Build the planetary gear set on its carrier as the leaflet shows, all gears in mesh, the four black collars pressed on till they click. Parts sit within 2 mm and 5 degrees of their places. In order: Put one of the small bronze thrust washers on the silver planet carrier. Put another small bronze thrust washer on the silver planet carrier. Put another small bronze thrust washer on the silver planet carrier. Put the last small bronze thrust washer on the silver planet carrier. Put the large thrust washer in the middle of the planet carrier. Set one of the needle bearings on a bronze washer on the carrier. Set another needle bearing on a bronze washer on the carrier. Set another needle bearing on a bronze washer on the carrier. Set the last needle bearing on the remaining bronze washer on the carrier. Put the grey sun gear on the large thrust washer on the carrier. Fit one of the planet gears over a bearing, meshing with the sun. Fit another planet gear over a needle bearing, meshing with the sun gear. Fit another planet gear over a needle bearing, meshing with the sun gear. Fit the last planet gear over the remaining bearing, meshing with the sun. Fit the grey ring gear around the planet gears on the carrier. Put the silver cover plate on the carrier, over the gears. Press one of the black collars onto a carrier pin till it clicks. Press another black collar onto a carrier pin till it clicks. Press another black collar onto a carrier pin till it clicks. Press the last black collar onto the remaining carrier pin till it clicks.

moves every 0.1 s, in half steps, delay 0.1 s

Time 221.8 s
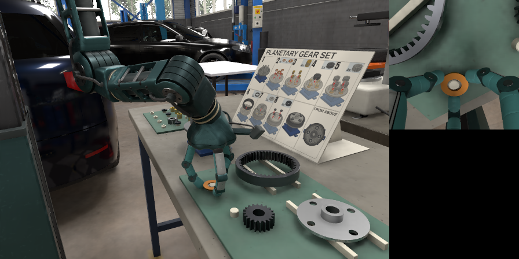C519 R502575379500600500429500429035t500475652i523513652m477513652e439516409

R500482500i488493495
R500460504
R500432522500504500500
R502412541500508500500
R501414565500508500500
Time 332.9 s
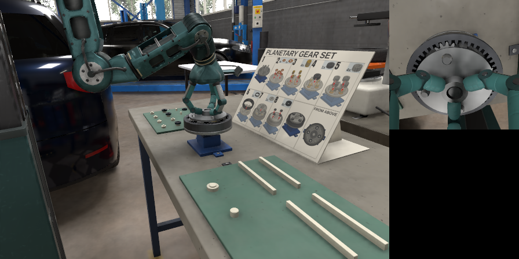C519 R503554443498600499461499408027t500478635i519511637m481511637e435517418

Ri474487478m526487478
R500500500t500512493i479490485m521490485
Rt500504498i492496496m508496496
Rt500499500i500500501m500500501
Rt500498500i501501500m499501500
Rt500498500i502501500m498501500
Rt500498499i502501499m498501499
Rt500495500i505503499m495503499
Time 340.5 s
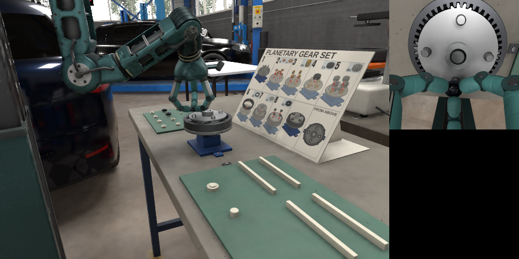C519 R493551440500600501490501401018t500483636i514508636m485509636e429517417

hold
hold
R500502500
R500506500
R500510500
R500514500
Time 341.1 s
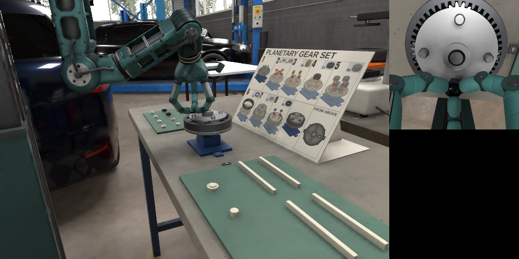C519 R493552440500600500490500401018t500483636i514508636m485509636e429517417

R500514500
R500514500
R500516500
R500520500
R500524500
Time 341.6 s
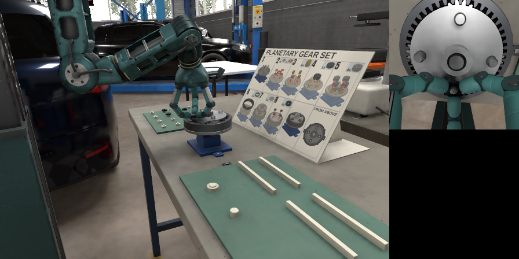C519 R493555439501600500490500401018t500483636i515508636m485509636e428517417

R500528500
R500526500
hold
R500514500
R500502500
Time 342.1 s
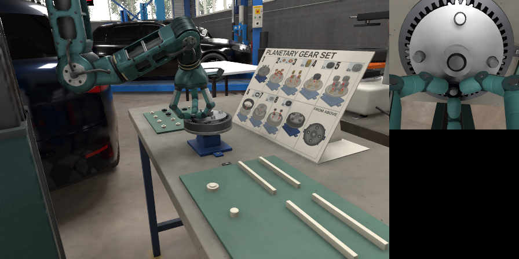C519 R493556439502600501490501401018t500482635i515509635m485509635e428516417

R500496500
R500492500
hold
hold
hold
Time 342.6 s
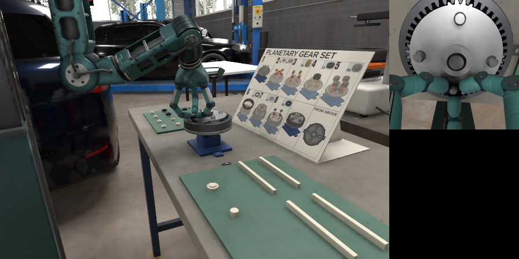C519 R493555439500600500490500401017t500483636i514508637m485509637e428517417

Rt500507495i489494492m511494492
Rt500500499i499500500m501500500
Rt500499500i501500500m499500500
Rt500498500i502501500m498501500
Rt500497500
Rt500494500i506503500m495503500
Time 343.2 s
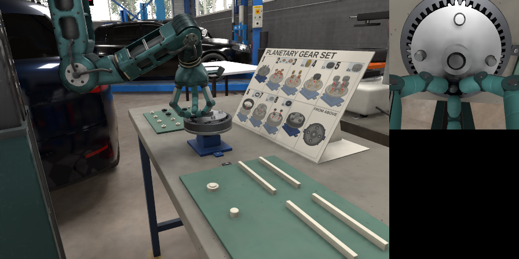C519 R493554439501600500490500401019t500482636i515509637m484509637e428517417

Rt500494500i506504499m494503499
Ri505503500
hold
hold
R498492506
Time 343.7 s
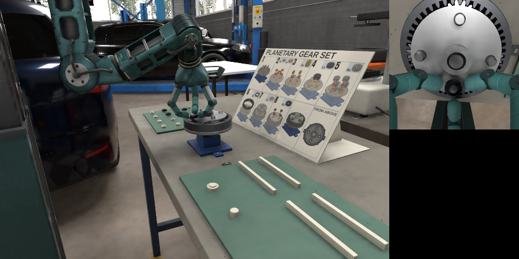C519 R493555439500600500490500401033t500475636i521512636m478512636e428517417

R494478515
R488468538
R478466569500498500500
R472470592500496500500
R468480603502494501500
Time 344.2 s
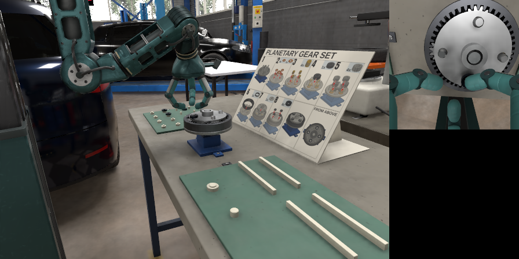C519 R490549448501600500490500400034t500475636i522512637m478513636e429517417

R469488606502494501500
R469494606502494501500
R468498608502496501500
R466502607502496501500
R466506607502494501500
